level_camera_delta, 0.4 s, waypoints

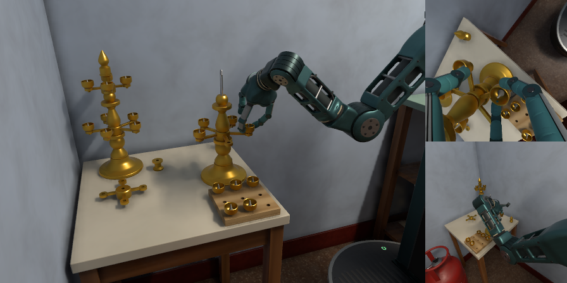R 100 353 926, -18 92 34, 39 39 -83, 56, tips 0 -56 152, 13 7 154, -33 19 153. Base. Camera 1252, -1 41 91, 100 3 0

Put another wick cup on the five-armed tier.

R489500542500471500485t500500500i498499498m504498499 B500500500
